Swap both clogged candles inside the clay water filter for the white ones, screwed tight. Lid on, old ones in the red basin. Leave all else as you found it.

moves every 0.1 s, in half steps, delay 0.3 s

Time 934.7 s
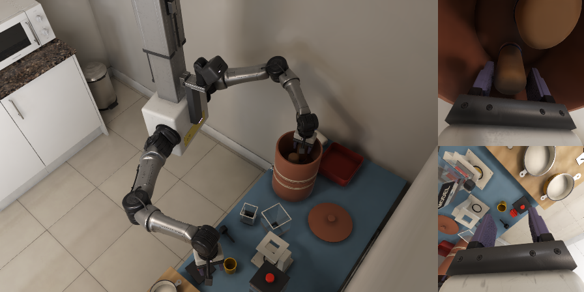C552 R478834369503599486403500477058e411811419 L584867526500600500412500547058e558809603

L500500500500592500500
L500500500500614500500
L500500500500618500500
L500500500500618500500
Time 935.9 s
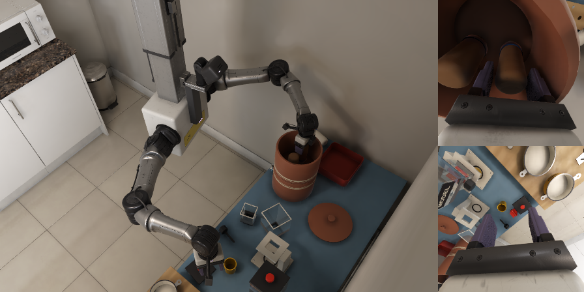C552 R478834369503599486403500477058e411811419 L584867526500600500574500567058e560816604

L500502500500616500500
L500498500500616500500e500502500
L500500500500618500500
L500500500500618500500
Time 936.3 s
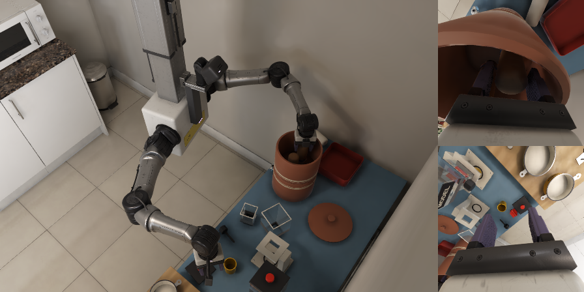C552 R478834369503599486403500477058e411811419 L584867526500600500599500485058e561819604

L500500500500616500500
L500500500500616500500
L500500500500618500500
L500500500500618500500
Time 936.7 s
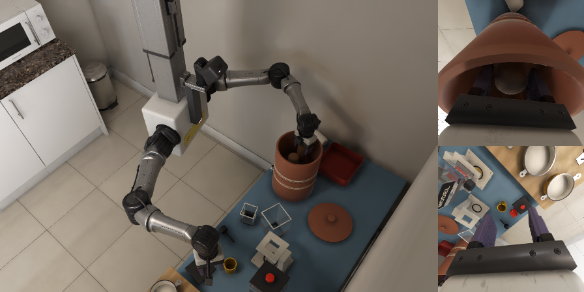C552 R478834369503599487403500477058e411811419 L584867526500600500551500414058e561821605

L500500500500610500460e500500500
L500500500500568500460
L500500500500524500460
L500500500500502500460
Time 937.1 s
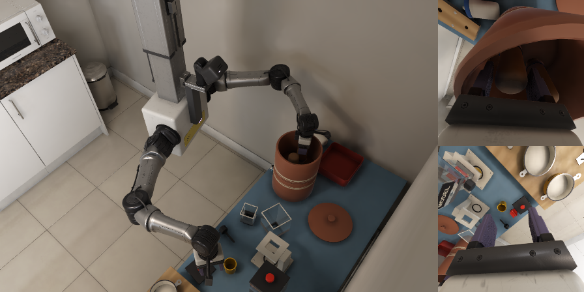C552 R478834369503599486403500477058e411811419 L584867526500600500465500406058e562823605

L500500500500498500460
L500500500500500500490
L500500500500492500490
L500500500500450500490
